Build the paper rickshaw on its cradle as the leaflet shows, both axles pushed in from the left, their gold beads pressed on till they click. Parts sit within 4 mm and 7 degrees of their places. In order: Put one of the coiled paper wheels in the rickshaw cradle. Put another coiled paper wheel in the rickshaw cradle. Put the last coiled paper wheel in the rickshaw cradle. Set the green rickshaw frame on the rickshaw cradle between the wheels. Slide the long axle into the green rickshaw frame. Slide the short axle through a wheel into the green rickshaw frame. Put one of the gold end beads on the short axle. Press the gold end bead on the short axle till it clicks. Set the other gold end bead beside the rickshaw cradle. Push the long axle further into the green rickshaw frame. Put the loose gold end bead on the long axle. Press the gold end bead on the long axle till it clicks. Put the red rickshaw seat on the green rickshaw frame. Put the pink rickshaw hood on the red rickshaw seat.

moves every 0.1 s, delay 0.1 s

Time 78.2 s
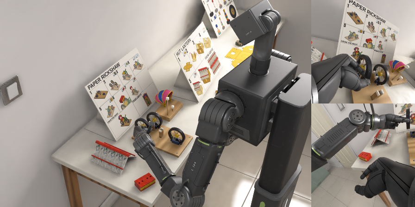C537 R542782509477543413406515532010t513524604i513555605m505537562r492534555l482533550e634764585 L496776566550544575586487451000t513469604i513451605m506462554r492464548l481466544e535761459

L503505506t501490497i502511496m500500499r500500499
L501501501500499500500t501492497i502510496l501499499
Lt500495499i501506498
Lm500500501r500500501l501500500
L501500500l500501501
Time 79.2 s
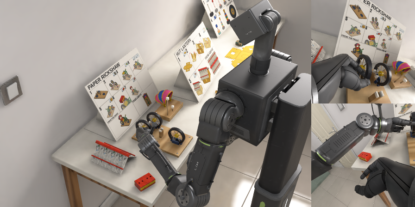C537 R542782509477543413406515532010t513524604i513555605m505537562r492534555l482533550e634764586 L497780569548543576587485453000t513470605i513451605m506462554r492464549l482466544e536762461

hold
Lm499500501l500500501
hold
L501500501500502500500
L501501501501503500500
L501502500
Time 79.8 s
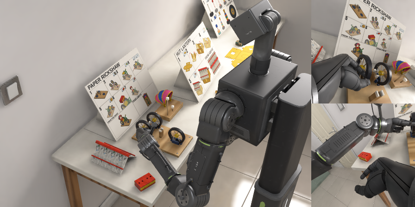C537 R542782509477543413406515532010t513524604i513555605m505537562r492534555l482533550e634764586 L497780569549543576587485453000t513470604i513451605m505462555r492464549l482466545e536762461

L501503500
L501503500
L501504500
hold
hold
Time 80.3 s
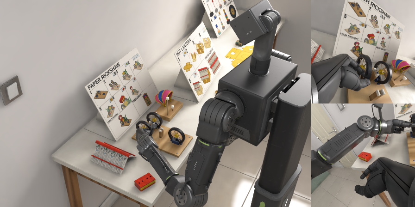C537 R542782509477543413406515532010t513524604i513555605m505537562r492534555l482533550e634764586 L497782569550542575586486451000t513470604i513451605m505462555r492464549l482466545e535761461

hold
hold
L501502500
L501505500
L501506500
L501506500
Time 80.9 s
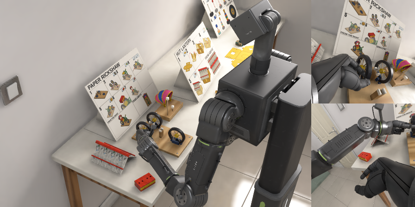C537 R542782509477543413406515532010t513524604i513555605m505537562r492534555l482533550e634764586 L497784569550543575586486451000t513469604i513451605m505462555r492464549l482466545e535761461

hold
hold
hold
L501500500t499496499i501504499
L501501500t500499500i500502500
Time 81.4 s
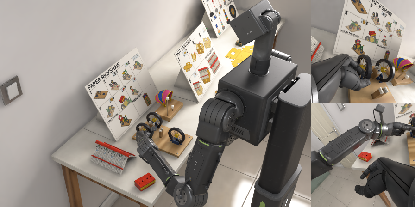C537 R542782509477543413406515532010t513524604i513555605m505537562r492534555l482533550e634764586 L497785569550543575586486451000t513470604i513451605m505462555r492464549l482466545e535761461

Lt500501500i500499500
Lt500501500
Lt500502500i500498500
L501499499t500502500i499497500
L497496494t500505500i499495500m500500501r500500501l500500501
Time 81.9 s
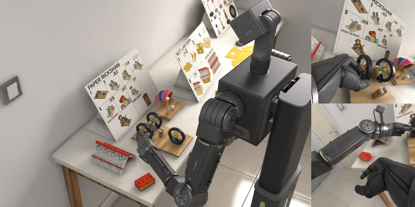C537 R542782509477543413406515532010t513524604i513555605m505537562r492534555l482533550e634764586 L497785569550543575586486451004t513472605i513449606m505462555r492464549l482466545e535761461

L494492489m500500502r500500502l501501502
L492491487r500502505l501501503
L493492488m500502504
L496495492m500501504l500501502
Lm500501503r500500502
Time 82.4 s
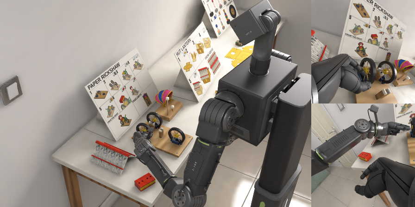C537 R542782508477543413406515532010t513524604i513555605m505537562r492534555l482533550e634764586 L494782564550543575586486451009t513476605i513445605m505464559r492466554l482467548e533759457

Lm500500502l500500501
Lm500500502l500500501
Lr500500501
Ll500500501
Rt499496501i500505501m500500504
Rt499486502i500516502m499503518
Rt499475501i504526501m498522537
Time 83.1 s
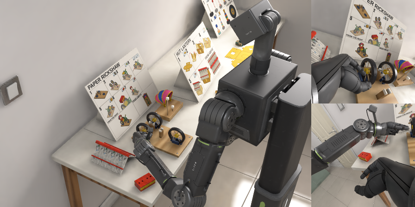C537 R542782508477543413406515532013t513522605i513558606m505536564r492534555l482533550e634764586 L494782564550543575586486451010t513476605i513445606m505464562r492466555l482467550e533759457

Rt500471498i505527498m499543538
Rt501478497i504518497m500545524
Ri504509498m502534507
Rm502517500
hold
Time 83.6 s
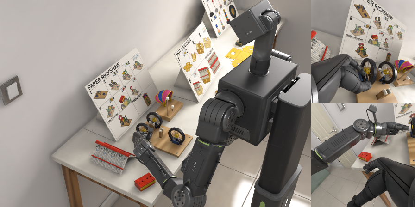C537 R542782509477543413406515532080t513490603i518588605m505585606r492534555l482533550e634764586 L494782564550543575586486451010t513476605i513445606m505464562r492466555l482467550e533759457

R500498501 L500497499
R497493510504497501500m500501500 L495486495497502504500
R493486522509494502500 L490472489494503508500
R490481535513491502500 L488457483492505512500
R489479543515489503500 L489446480492506514500e476481482
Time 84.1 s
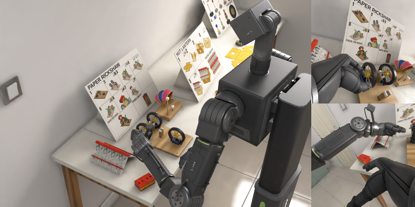C537 R541779514480548415405511528080t513489603i519587605m506590605r492534555l482533550e631763590 L491776561549549572586488450010t513476605i513445606m505464562r492466555l482467550e531758455

R491480549515488503500 L492441480493508515500e472477483
R493482553516488504500 L495441482494509515500
R495485555515488504500 L496450487495509513500
R497488556515487504500 L497462493497508510500
R499490557514487504500 L498477497
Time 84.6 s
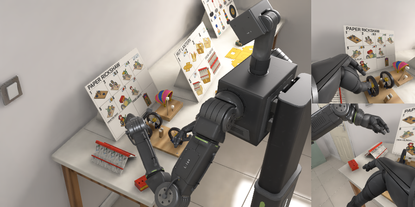C537 R537772539493569428400500510080t513489603i519587605m506590605r492534555l482533550e618745621 L487751553544567560580502440010t513476605i513445606m505464562r492466555l482467550e517746447

R500490558514488504500e497442544
R501490558514488505500
R502489557513488505500 L501499500
R502487554512488505500
R502485550511489506500
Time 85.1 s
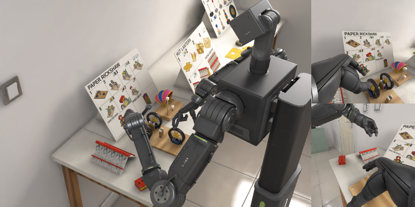C537 R537768566499582443401492489080t513489603i519587605m506590605r492534555l482533550e619719637 L487749553544568559578503438010t513476605i513445606m505464562r492466555l482467550e515745447

R501484540510491505500
R501485528507493504500
R501490515504496502500
R501495506502498501500
hold
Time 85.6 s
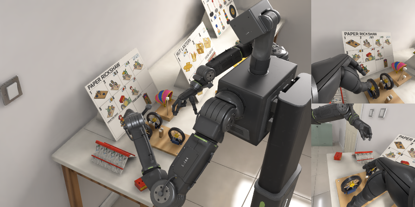C537 R537763578499587451403488479080t513489603i519587605m506590605r492534555l482533550e622708641 L487749553544568559578503438010t513476605i513445606m505464562r492466555l482467550e515745447

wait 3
R501500499
hold
R500501498
hold
R501500499
hold
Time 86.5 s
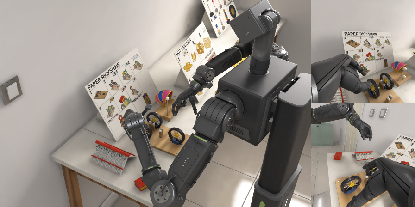C537 R537763578499588452403488479080t513489603i519587605m506590605r492534555l482533550e622708641 L487749553544568559578503438010t513476605i513445606m505464562r492466555l482467550e515745447

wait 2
B500497501
B500492503
B500486504
B500481505
B499475507
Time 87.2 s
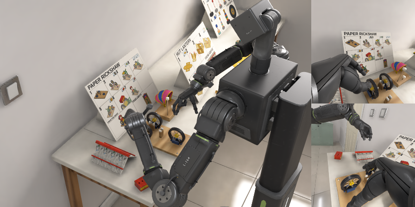C537 R538763580500588452403488478080t513489603i519587605m506590605r492534555l482533550e623708643 L488749554544568559579503439010t513476605i513445606m505464562r492466555l482467550e518745449

B499470510
B500465511
B500460512
B500455514
B500451515
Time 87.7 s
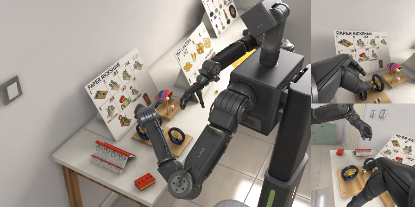C537 R547763591502588452404488474080t513489603i519587605m506590605r492534555l482533550e630708657 L498749563541568561581503442010t513476605i513445606m505464562r492466555l482467550e531745459

B500447516
B499443517
B499439518
B500437519
B500434520
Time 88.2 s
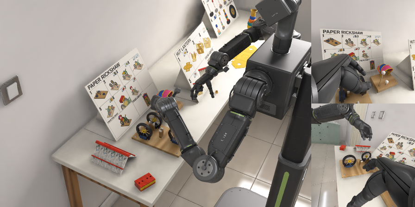C537 R563763613505588452406488468080t513489603i519587605m506590605r492534555l482533550e641708688 L516749582537568564585503447010t513476605i513445606m505464562r492466555l482467550e559745483

B500432521
B500430522
B500429522
B500428522
B500428522
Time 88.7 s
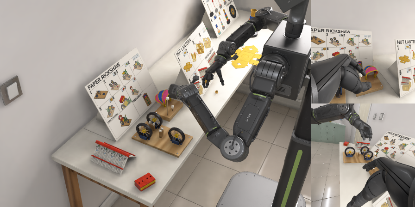C537 R577763637509588453409488461080t513489603i519587605m506590605r492534555l482533550e649708714 L533749603532568566589503454010t513476605i513445606m505464562r492466555l482467550e581745504

B500428522
B501428522
B501429521
B500430521
B499432521
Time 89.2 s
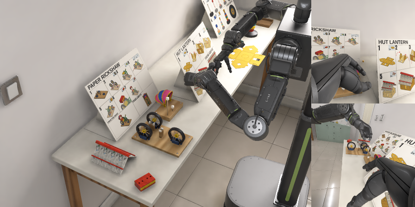C537 R592763666512588453412488453080t513489603i519587605m506590605r492534555l482533550e657708749 L550749628526568568592503462010t513476605i513445606m505464562r492466555l482467550e606745534

R501499499 B500435520
B500438519
B500440518
B500443517
B500447516
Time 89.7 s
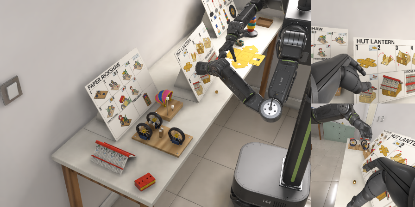C537 R602763693516588454416488447080t513489603i519587605m506590605r492534555l482533550e661708780 L564749652521568570595503469010t513476605i513445606m505464562r492466555l482467550e627745562

B499452515
B499456513
B500461512
B500465511
B500470509
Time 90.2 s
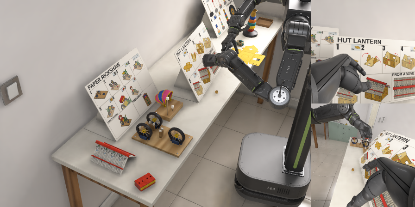C537 R610763714519588455420487442080t513489603i519587605m506590605r492534555l482533550e663708807 L574749671517568571597503474010t513476605i513445606m505464562r492466555l482467550e643745587

B500476507
B500482506
B500487504
B500493502
hold
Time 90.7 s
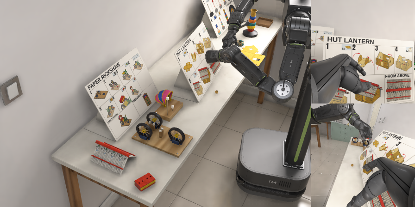C537 R612763723520588456421487440080t513489603i519587605m506590605r492534555l482533550e663708814 L577749679515568572597503477010t513476605i513445606m505464562r492466555l482467550e647745594

hold
R501498511504496503500
R502497524507491506500
R501496536510488508500
R499495541511487509500
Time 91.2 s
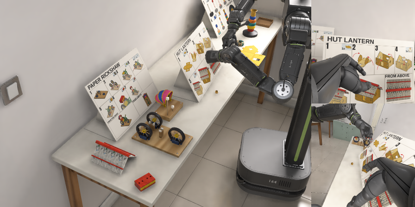C537 R612762728518591462426487434080t513489603i519587605m506590605r492534555l482533550e666705817 L577749678515568572597503477010t513476605i513445606m505464562r492466555l482467550e647745594

R495494544512486509500
R492494545512486509500
R487494547512486510500
R483495549512487510500
R478497550512487510500
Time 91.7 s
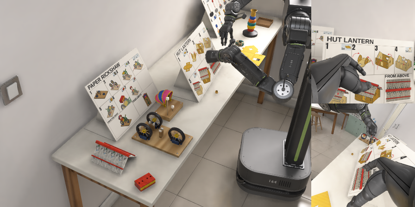C537 R607760749509598482443491418080t513489603i519587605m506590605r492534555l482533550e673701820 L577749679515568572597503477010t513476605i513445606m505464562r492466555l482467550e647745594

R474500549511487510500
R470504546511488511500e489497497
R467509543510490511500
R464517538509492510500
R462523533508493510500
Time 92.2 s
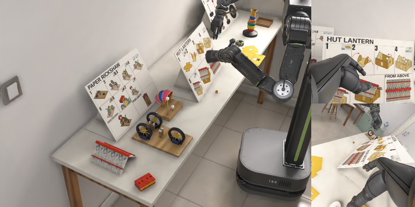C537 R593762771495600498460496408080t513489603i519587605m506590605r492534555l482533550e669702819 L577749679515568572597503477010t513476605i513445606m505464562r492466555l482467550e647745594

R463530525507495509500
R466533518506496508500
R474531510504498506500
R482525505503499504500
R491514502
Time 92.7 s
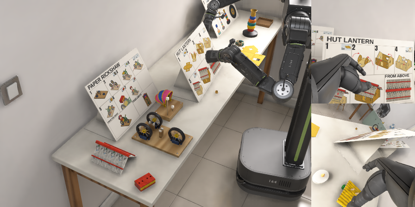C537 R578774781484599505467499405080t513489603i519587605m506590605r492534555l482533550e660709813 L577749679515568572597503477010t513476605i513445606m505464562r492466555l482467550e647745594

R496506500
hold
hold
hold
R499509501500500501500
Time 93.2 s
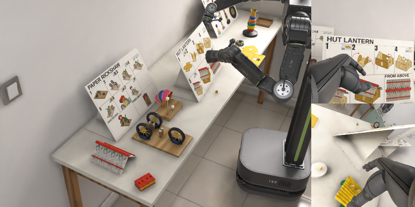C537 R575778781482598506468500405080t513489603i519587605m506590605r492534555l482533550e658711811 L577749679515568572597503477010t513476605i513445606m505464562r492466555l482467550e647745594

R497519503
R495526504500501501500
R495527504e490513489
R495525503
R496522502
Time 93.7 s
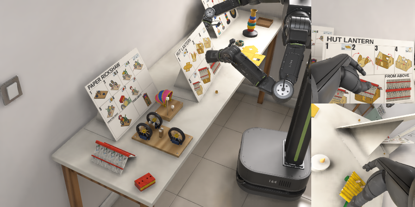C537 R573788783482598506467500406080t513489603i519587605m506590605r492534555l482533550e655716808 L577749679515568572597503477010t513476605i513445606m505464562r492466555l482467550e647745594

R496518502
R497514501
R499508501
hold
hold
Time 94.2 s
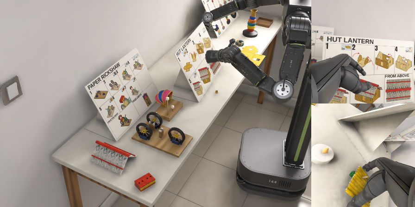C537 R572795784481598506467500406080t513489603i519587605m506590605r492534555l482533550e652720804 L577749679515568572597503477010t513476605i513445606m505464562r492466555l482467550e647745594

hold
hold
hold
R501499501
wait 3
Rt500503501i501497501m500497500
R501499499t499508502i501492501m500491500
Rt499511501i500489500m500488500
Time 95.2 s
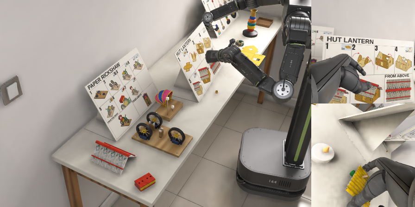C537 R572795784481598506467500406080t513491604i520586605m506588605r492534555l482533550e652720804 L577749679515568572597503477010t513476605i513445606m505464562r492466555l482467550e647745594

Rt500508501i500495500m500499500
Rt500503501i500502499m500501500
Rt501507502i500501500m500499500r500500498l500500498
Rt500509502i499497501m500495500
Ri499497501r500500497l501500498
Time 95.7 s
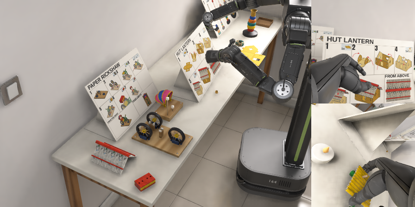C537 R572795784481598506467500406070t513499606i520582606m506582605r492534554l482533549e652720804 L577749679515568572597503477010t513476605i513445606m505464562r492466555l482467550e647745594

Rt500509501i500495501m500495500l501500498
Rr500500498
Rr500500498l500500498
Ri500495500r500500498l500500498
Rr499500498
Rr499500498l500500498
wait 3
Rt500509500m500495500r500501499l500501499
hold
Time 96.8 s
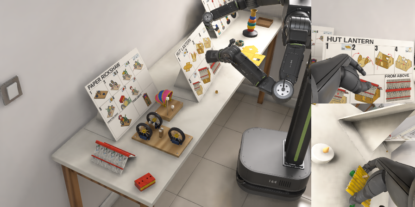C537 R572795784481598506467500406068t513500606i520580606m506581605r492533549l482533544e652720804 L577749679515568572597503477010t513476605i513445606m505464562r492466555l482467550e647745594

hold
Ri499494501m499494500r500501499l500501500
hold
L501500500
R501497499t500510501r500501500 L501504500500499499500
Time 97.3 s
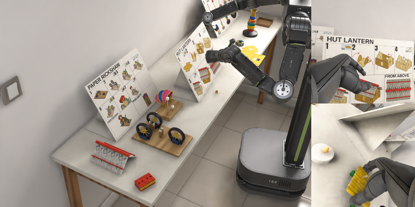C537 R572795784481598506467500406067t513500605i519580606m505580605r492535547l482535543e652720804 L577749679515568572597503477010t513476605i513445606m505464562r492466555l482467550e647745594

R501493499 L501508500500498498500
R501485500 L501503500500499499500
R502478500500502500500 L501495500500501501500
R508474499500508499500 L502492499
R517472498500514499500
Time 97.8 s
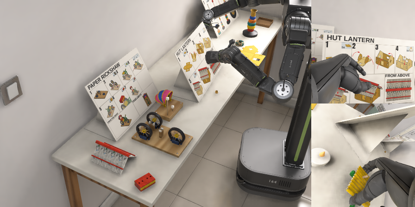C537 R572788784482598507463500407067t512500605i519580606m505580605r492535547l482535543e655716808 L577749679515568572597503477010t513476605i513445606m505464562r492466555l482467550e647745594

R530471496499519501500e536472529
R541472494498521503500e545468530 L501499500
R548472489497521504500
R549471482497520505500
R546470472498520504500
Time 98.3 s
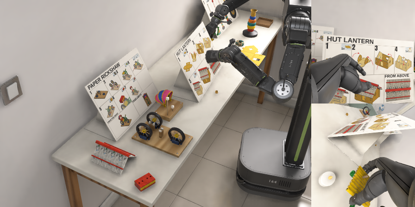C537 R589775781481597512436497423067t512500605i519580606m505580605r492535547l482535543e674703820 L577749679515568572597503477010t513476605i513445606m505464562r492466555l482467550e647745594

R540470464499520502500
R531470458501521500500
R522471454503522499500
R514472451504522497500
R509473449504521496500
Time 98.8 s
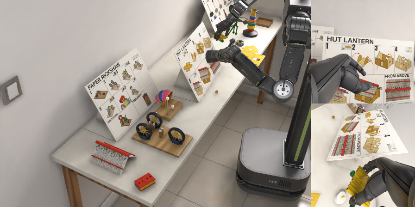C537 R603762762486597520415498448067t512500605i519580606m505580605r492535547l482535543e678703821 L577749679515568572597503477010t513476605i513445606m505464562r492466555l482467550e647745594

R505476446505520494500t499511500i501495500m501495500r500501499e433509475
R502479442505519493500e415486463
R499483443506518492500e405447450
R497485448507517492500e411420436
R495487451509517491500e425416422
